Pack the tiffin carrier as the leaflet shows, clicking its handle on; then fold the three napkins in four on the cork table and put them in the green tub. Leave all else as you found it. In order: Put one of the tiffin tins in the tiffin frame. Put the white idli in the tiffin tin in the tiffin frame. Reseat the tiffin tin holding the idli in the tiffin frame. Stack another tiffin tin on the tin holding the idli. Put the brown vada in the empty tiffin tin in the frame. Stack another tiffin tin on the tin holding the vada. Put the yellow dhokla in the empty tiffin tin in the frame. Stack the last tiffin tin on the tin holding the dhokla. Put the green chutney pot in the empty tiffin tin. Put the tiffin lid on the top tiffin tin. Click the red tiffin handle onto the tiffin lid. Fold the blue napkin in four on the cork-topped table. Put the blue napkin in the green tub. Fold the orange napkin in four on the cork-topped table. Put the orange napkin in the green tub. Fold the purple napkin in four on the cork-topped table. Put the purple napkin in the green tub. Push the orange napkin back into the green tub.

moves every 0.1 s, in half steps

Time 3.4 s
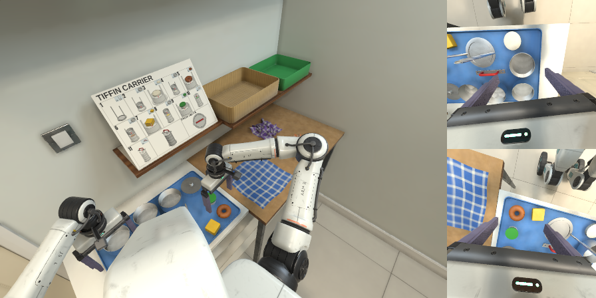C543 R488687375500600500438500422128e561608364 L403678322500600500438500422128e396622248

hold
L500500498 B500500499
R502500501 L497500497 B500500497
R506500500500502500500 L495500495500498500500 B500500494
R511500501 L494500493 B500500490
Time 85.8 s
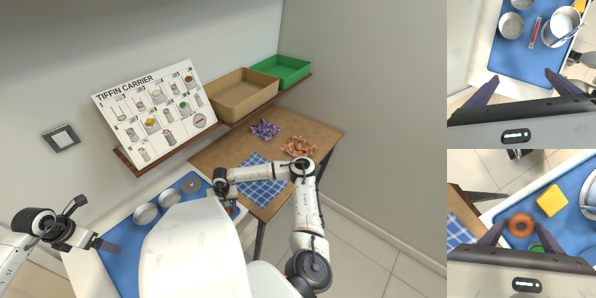C543 R491722379500600500401500489082e563637368 L390672325507598520595500468128e380616237

hold
R500500500500500500497
hold
R500500500500500500497
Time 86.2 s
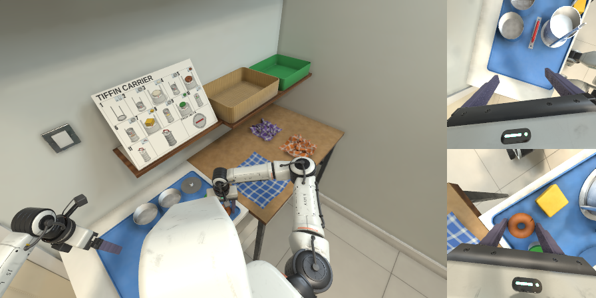C543 R491722379500600500401500489076e563637368 L390672325507598520595500468128e380616237

hold
R500500500500500500497
hold
R500500500500500500497
hold
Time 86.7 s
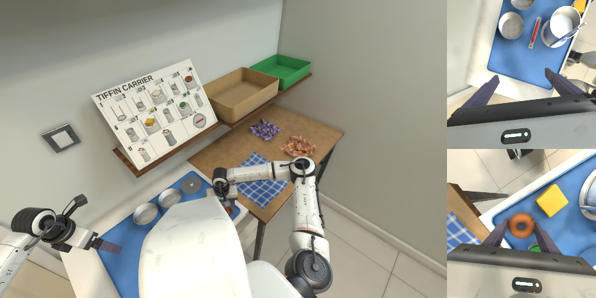C543 R491722379500600500401500489071e563637368 L390672325507598520595500468128e380616237

hold
hold
R500500500500500500497
R500500500500500500496
R500500500500500500509
R500500500500500500497
R500500500500500500496
R500500500500500500509
hold
R500500500500500500497
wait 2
R500484500500500500509
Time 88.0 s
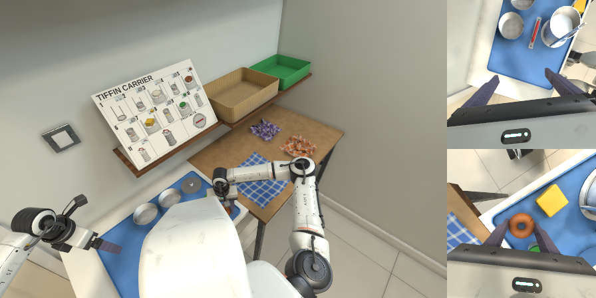C543 R491722379500600500401500489069e563637368 L390672325507598520595500468128e380616237

R500464500
R500440500
R500422500500500500497
R497412497500502500509e503466495
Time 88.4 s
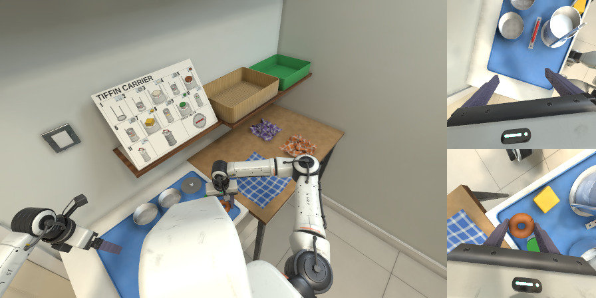C543 R491710379500600500401500489068e565634367 L390672325507598520595500468128e380616237

R495410495500506498500e495458495
R488410493500510498500
R483410488500514500500
R482410486500516500500
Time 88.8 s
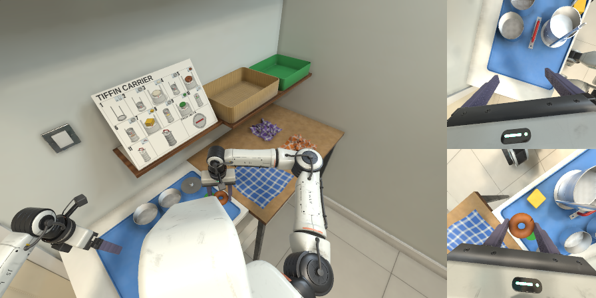C543 R488690378500600500400500497068e563625366 L390672325507598520595500468128e380616237

R482410486500516500500
R482412486500516500500
R480414486498518500500
R475422482498516500500e467456490
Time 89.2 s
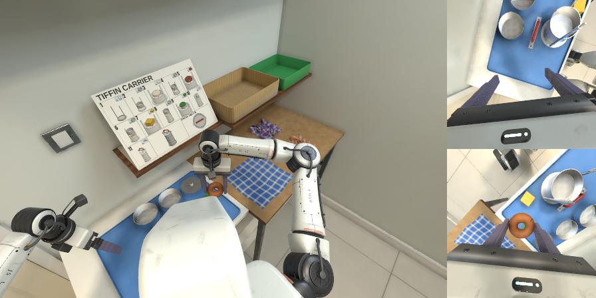C543 R484670374500600500401500510068e557617365 L390672325507598520595500468128e380616237

R465436474500516500500
R448464464502514500500
R433488453500514500500
R427498446500514500500
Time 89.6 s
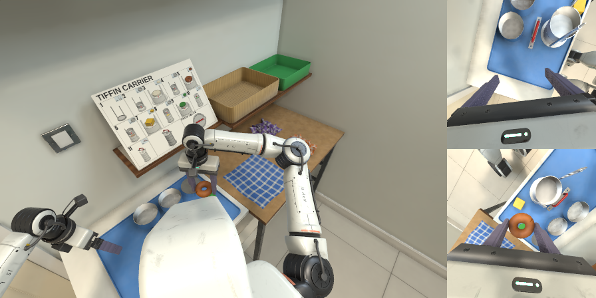C543 R473660366500600500402500522068e546610363 L390672325507598520595500468128e380616237

R425500447500512500500
R425500447500512502500e430482483
R425502447500514502500e433482478
R427504448500514502500e433488478
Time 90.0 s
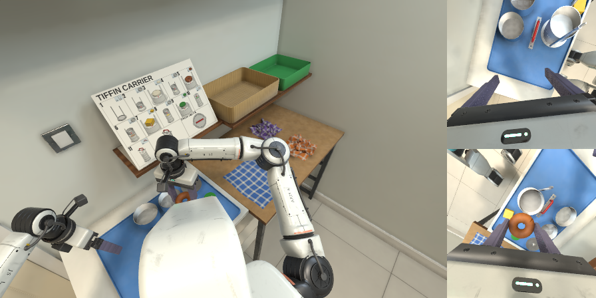C543 R456661354501600500405500532068e530606359 L390672325507598520595500468128e380616237

R435512452499512502500e437494479
R455538468
R477564483500502500500
R492582494500502500500
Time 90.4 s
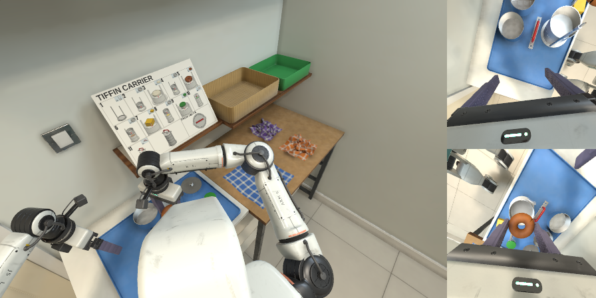C543 R446669347501600500407501537068e520608357 L390672325507598520595500468128e380616237

R498588500
R500584502
R500574500
R500554500
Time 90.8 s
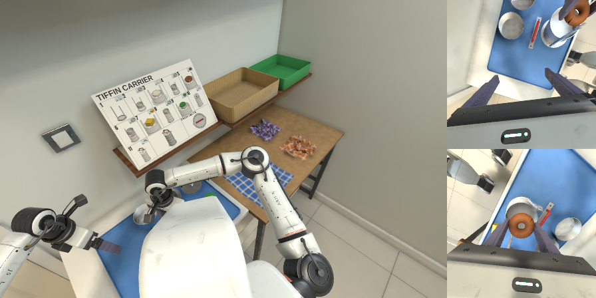C543 R445687347500600500407500538068e519616361 L390672325507598520595500468128e380616237

R500534500
R500516500
hold
hold
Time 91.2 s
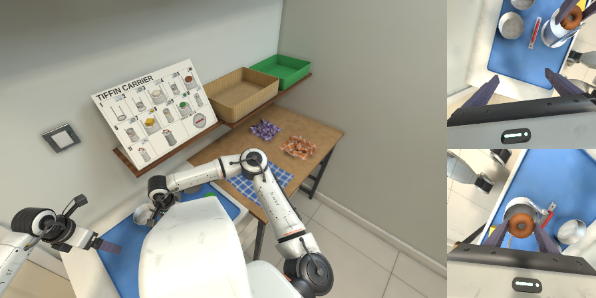C543 R445692347500600500407500538068e519618361 L390672325507598520595500468128e380616237

R502504500
R502510500
R500520500
R500528500e500506502
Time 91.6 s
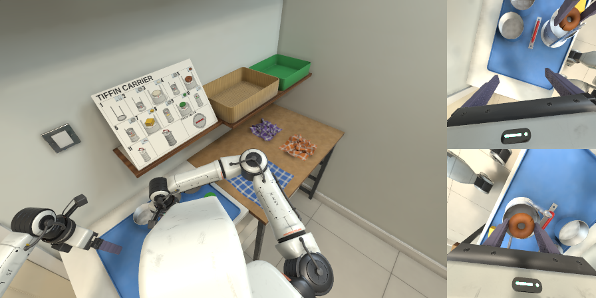C543 R446695347500600500407500538068e519619362 L390672325507598520595500468128e380616237

R500532500
R500532500
R500532500
R500532500
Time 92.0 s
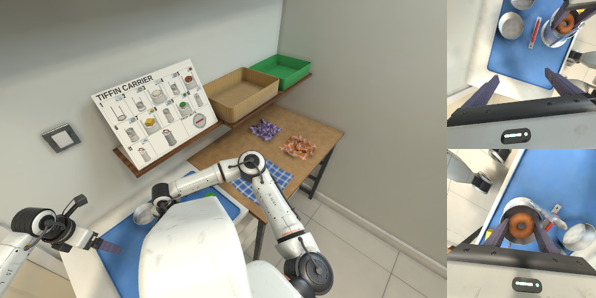C543 R446703347500600500407500538068e518622362 L390672325507598520595500468128e380616237

R500530500
R502526500
R500518500
R500512500
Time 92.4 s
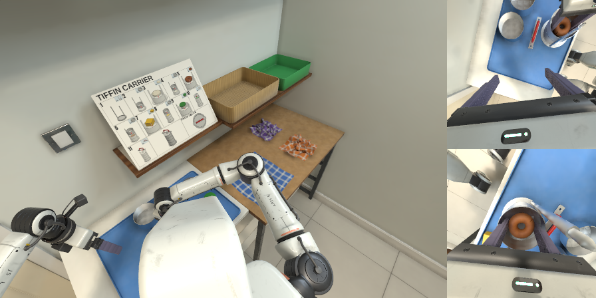C543 R446708347500600500407500538068e517625363 L390672325507598520595500468128e380616237

R500506500
hold
hold
R500500500500500500510
R500500500500500500506
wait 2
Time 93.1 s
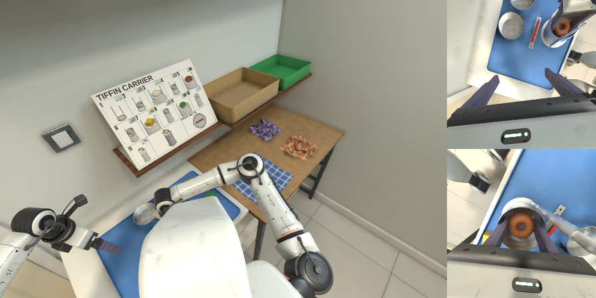C543 R446708347500600500407500538070e517625363 L390672325507598520595500468128e380616237

hold
hold
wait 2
R500494500
R500486500
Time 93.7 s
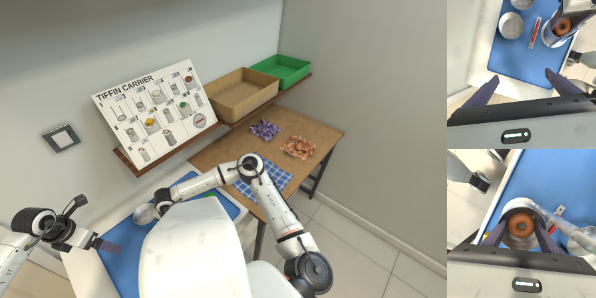C543 R446708347500600500407500538074e517625363 L390672325507598520595500468128e380616237

R500476500
R500470500
R500466500
R500464500
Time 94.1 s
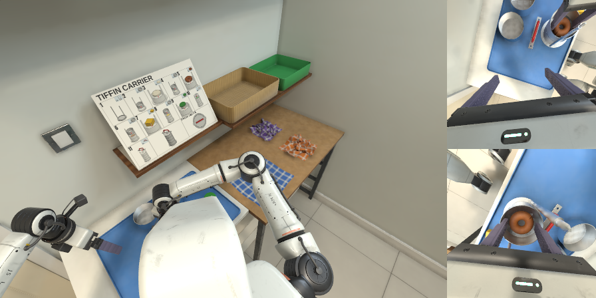C543 R446701347500600500407500538074e518622362 L390672325507598520595500468128e380616237

R500466500
R500470500
R500480500
R500488500
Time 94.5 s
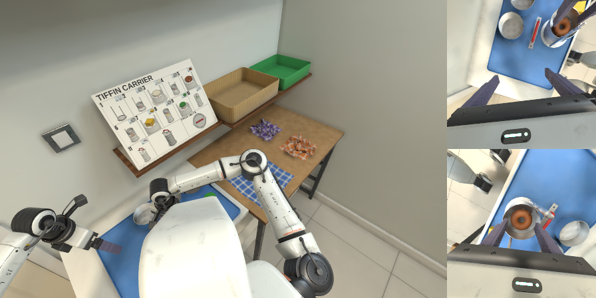C543 R446695347500600500407500538074e519620362 L390672325507598520595500468128e380616237

R500494500
hold
hold
R500484500 L501502506500498500500
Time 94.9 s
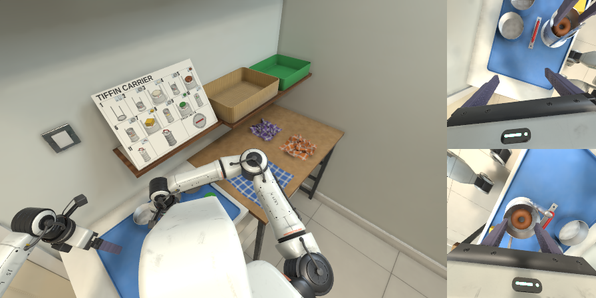C543 R446694347500600500407500538074e519619362 L390672325507598520595500468128e380616237

R500466500e502478493 L503506512502496500500
R500444500 L504510517504492499500
R500428500 L508514523504490499500
R500416500 L509516529504490499500
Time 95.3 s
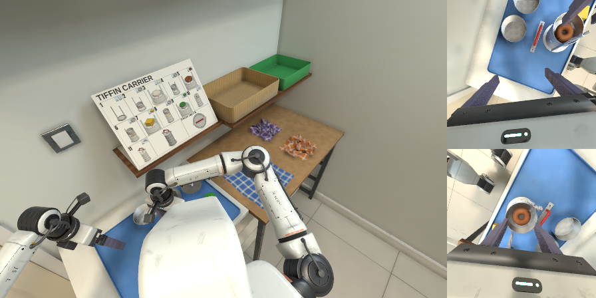C543 R446683347500600500407500538074e520614360 L391674329506597522596500473128e381617239

R502414501 L508516531504490499500
R508422506500498500500 L507516529504490499500
R520436514500494500500 L507518529504490499500
R540460529500486500500 L507518529506490499500
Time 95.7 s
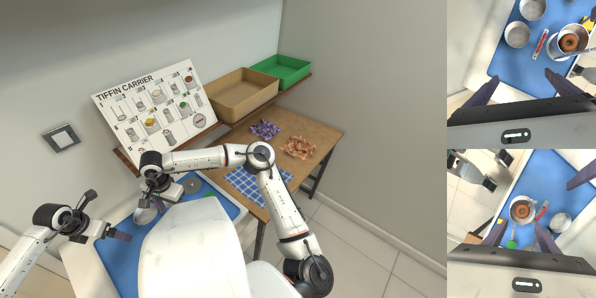C543 R448665348500600500406500535074e522607358 L392677335505597525598500480128e382618244

R558482541500476500500e558498517 L509518529504490499500
R570496549500472500500 L509518529502492500500
R575500551500472498500 L507520527504494501500
R573502552500474498500 L506522525504496501500
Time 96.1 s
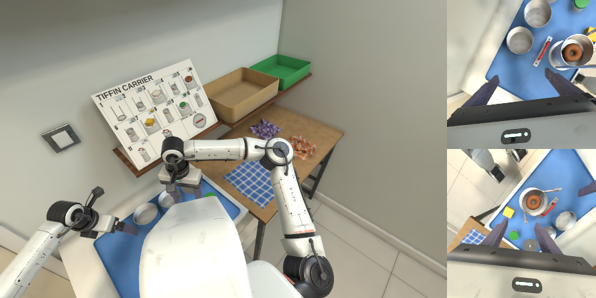C543 R463663358499600500401499516074e537609362 L394682342504596528599500487128e383620248

R572502548500474498500 L506522525502496500500
R568506543500472500500 L507520527502494500500
R561510536500470500500e557516504 L507522527502494500500e509502520
R552516526501470498500 L506522525502496500500
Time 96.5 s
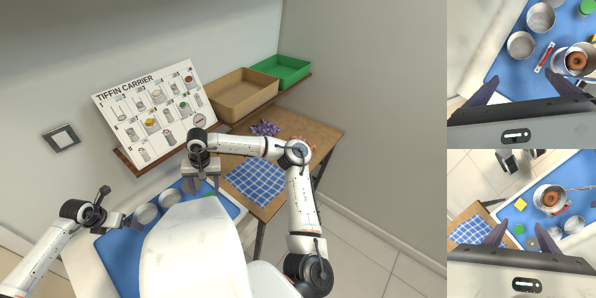C543 R478664368499600500400499494074e551614364 L396687347503596529600500490128e385621253

R546522519501470498500 L506520525502496501500
R543526516500470498500 L506522525502496501500
R541526515500470500500 L506522525502494500500
R540526513500470500500 L506522525502494500500
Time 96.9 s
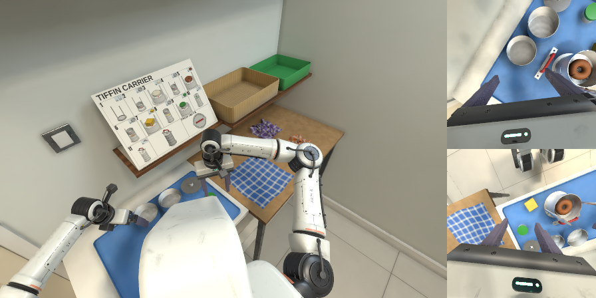C543 R488670372500600500404500471074e561619365 L397692353502595531600500494128e387624258

R543526514500470500500 L506522525502496500500
R543524514500470500500 L506522525504496499500
R541524515500468498500 L506522525504496501500
R541526515500468498500 L508522525502496501500
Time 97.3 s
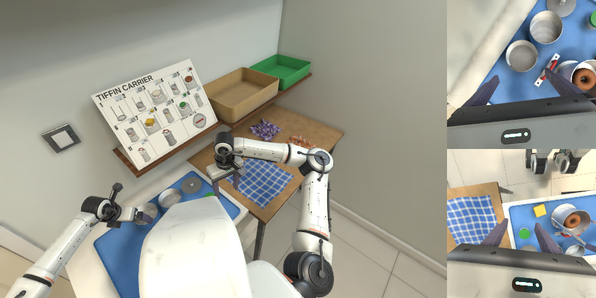C543 R497675375500600500414500449074e570624364 L399697359501595533600500497128e390626262

R543526514500470500500 L507522527502494500500
R538524513500472500500 L506520523
R534520512500476500500 L505516519502496500500
R525514508502482500500 L504512516
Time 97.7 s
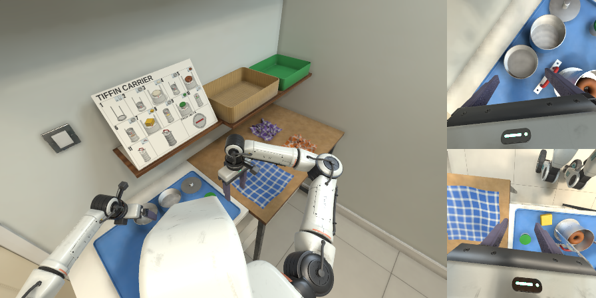C543 R506681378499600500427499432074e578629362 L400701364500594534600500501128e392629267

R516508504501490498500 L502508510502498501500
R507504502500496498500 L501504504
L500502500500500500500
hold
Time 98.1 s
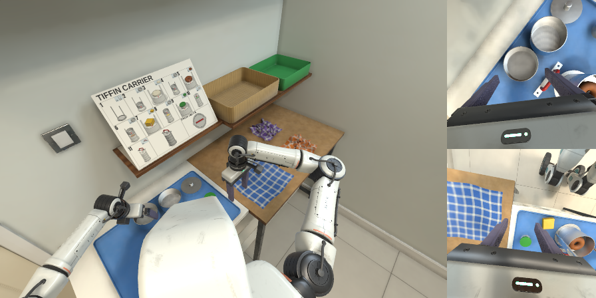C543 R508682379500600500431500428074e579630361 L401702365499594534600500502128e393630268

R500500500500500500500
hold
L499504504
L498510509
L500516515
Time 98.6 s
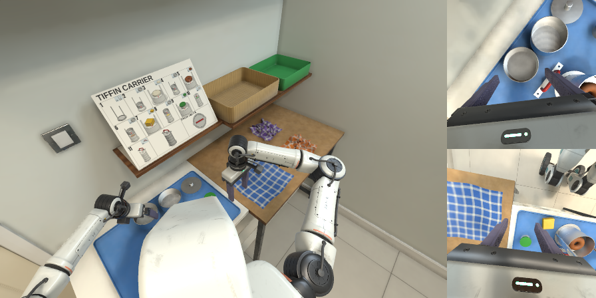C543 R508682379500600500431500428074e579630361 L400703366499594534600500502128e394631269

L501520520
L501524522
L501526522
L501528522
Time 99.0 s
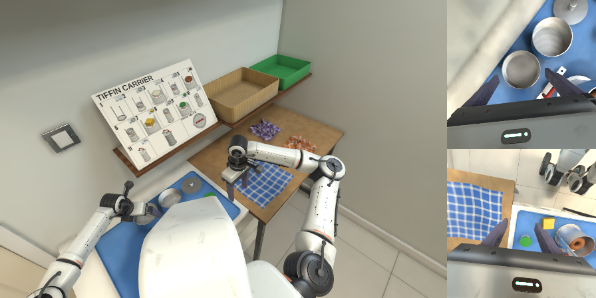C543 R508682379500600500431500428074e579630361 L401709371500594534600500502128e398635273

L499528521
L500526516
L499524513
L500518508
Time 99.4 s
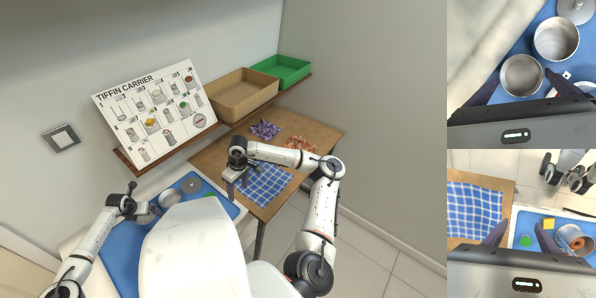C543 R508682379500600500431500428074e579630361 L401714374500594534600500502128e401640277

L500510506
hold
L500502500
hold
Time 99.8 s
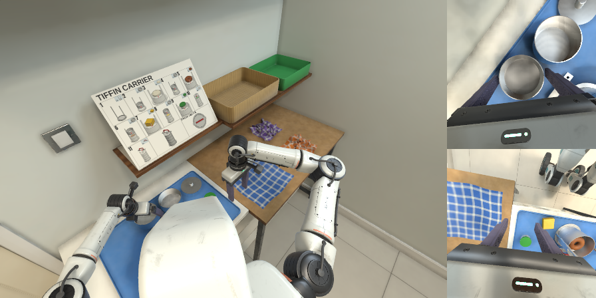C543 R508682379500600500431500428074e579630361 L401716375500594534600500502128e402641278

hold
L500500500500500500495
hold
hold
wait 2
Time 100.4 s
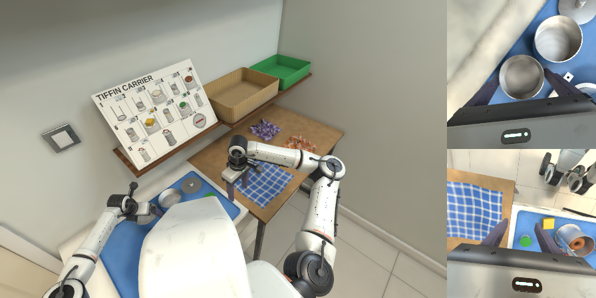C543 R508682379500600500431500428074e579630361 L401716375499594534600500502123e402641278

L500500500500500500495
hold
L500500500500500500495
hold
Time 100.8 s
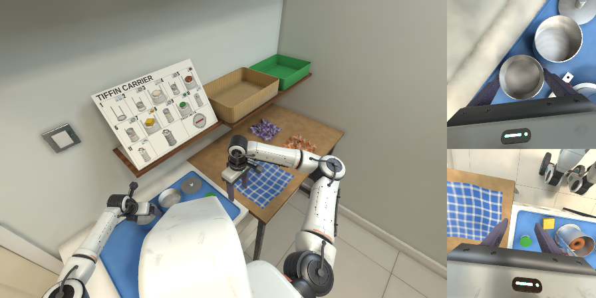C543 R508682379500600500431500428074e579630361 L401716375499594534600500502112e402641278

L500500500500500500495
hold
L500500500500500500495
hold
L500500500500500500504
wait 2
L500486494
L500470485
L499450469
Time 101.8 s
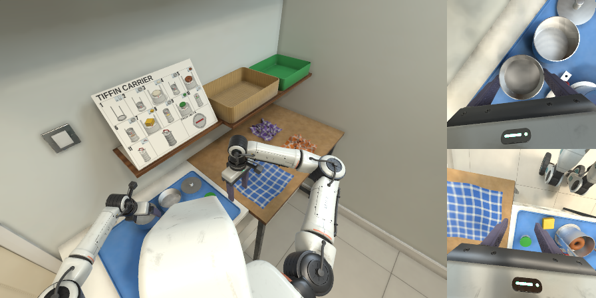C543 R508682379500600500431500428074e579630361 L401713374499594534600500502112e400638276

L501438456
L501432446
L502432442
L504430441
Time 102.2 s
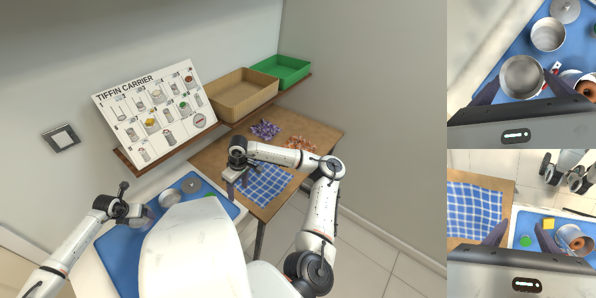C543 R508682379500600500431500428074e579630361 L401699363499594535600500502112e391628265

L505426445498504499500
L508422451498506499500e484454454
L511422454500508500500e489454457
L511420454500508500500
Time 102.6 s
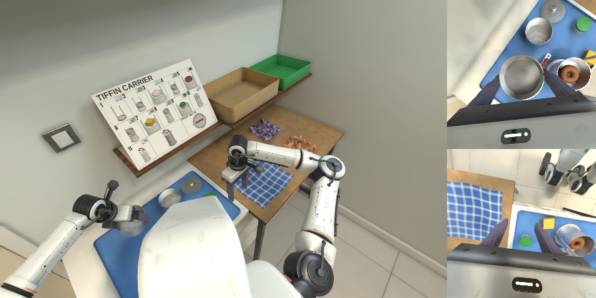C543 R508682379500600500431500428074e579630361 L403682351500594535600500498112e387618254

L511420454498508499500
L512422456498508499500
L512422456500508500500
L515426459500508500500
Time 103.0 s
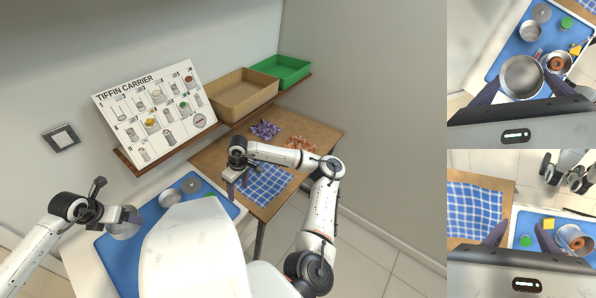C543 R508682379500600500431500428074e579630361 L405664341503594535600500492112e386611245

L523434468500508500500
L542454487498508500500
L564476507498508500500
L579490519500508500500
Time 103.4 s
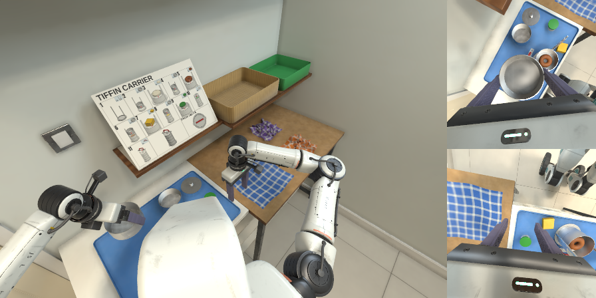C543 R508682379500600500431500428074e579630361 L414654338505594534599500486112e388606245

L585498526500508500500e531482540
L585500528500508498500e535482543
L586500530501508498500
L581500527502508500500
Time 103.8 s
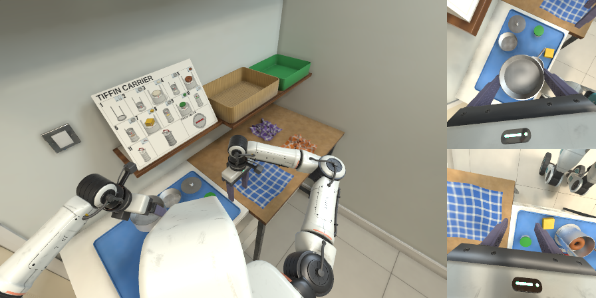C543 R508682379500600500431500428074e579630361 L433653344507594533598500480112e396602255

L569498522500506500500
L551498516500504500500
L532500511502502500500
L514500505502502500500
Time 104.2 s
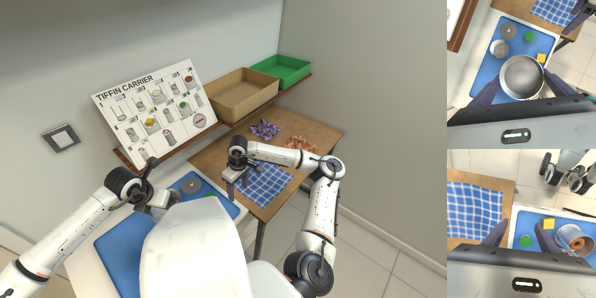C543 R508682379500600500431500428074e579630361 L445653347508594533597500476112e402601261

hold
hold
hold
hold
L500506500
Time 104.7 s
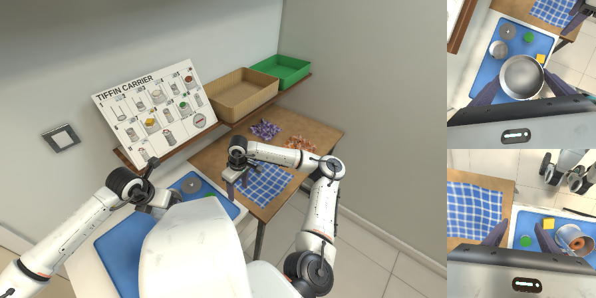C543 R508682379500600500431500428074e579630361 L446653347508594533597500476112e402601261

L500516500
L500528500
L500536500
L500540500
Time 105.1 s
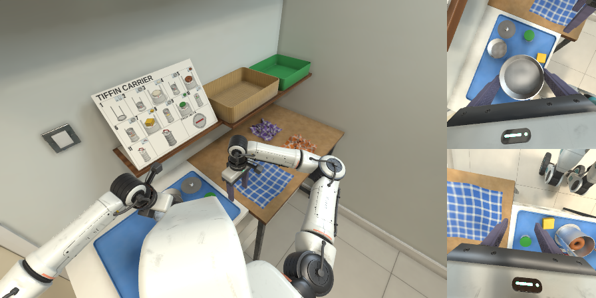C543 R508682379500600500431500428074e579630361 L446660348508594533597500476112e400603262

L500542500
L500542500
L500542500
L500544500
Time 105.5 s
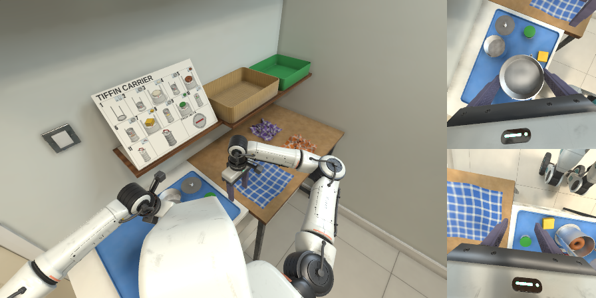C543 R508682379500600500431500428074e579630361 L446670348508594533597500476112e399607263

L500544500
L500542500e497510503
Re500490498 L500542500
L502542500
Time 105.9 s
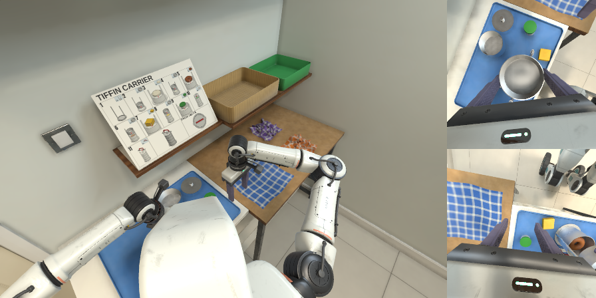C543 R508682379500600500431500428074e579629361 L446680348508594533597500476112e398610263

L500542498
L500540500
L500534500
L500524500
